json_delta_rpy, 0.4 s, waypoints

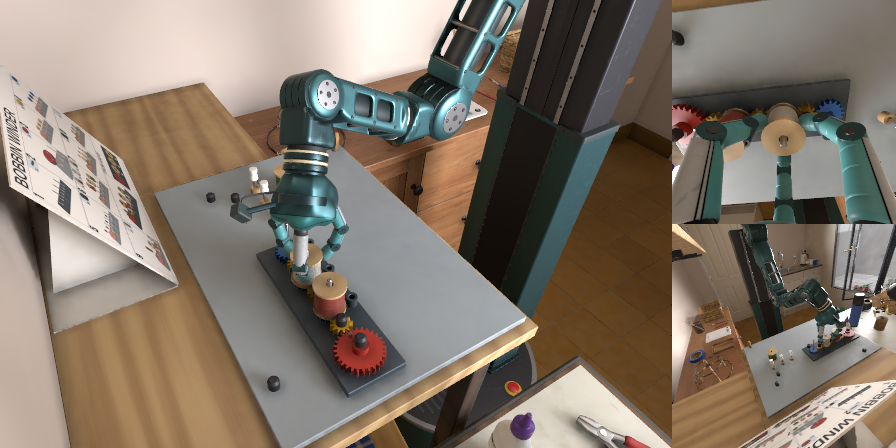R 525 92 1006, 0 -1 -100, -59 -81 1, 43, tips 0 -30 152, 25 14 152, -25 15 152. Base. Camera 761 565 1537, -39 -64 -66, -86 51 1

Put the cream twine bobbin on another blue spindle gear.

{"arm": {"position": {"x": 0.2, "y": 0.0, "z": -0.1}, "grip": 0.40, "thumb": {"thumb_x": 0.0, "thumb_y": -8.6, "thumb_z": 0.0}, "index": {"index_x": 8.6, "index_y": 4.4, "index_z": 0.0}, "middle": {"middle_x": -7.9, "middle_y": 4.5, "middle_z": 0.0}}, "base": {"forward": -0.1, "left": 0.0, "turn_left": 0.0}}
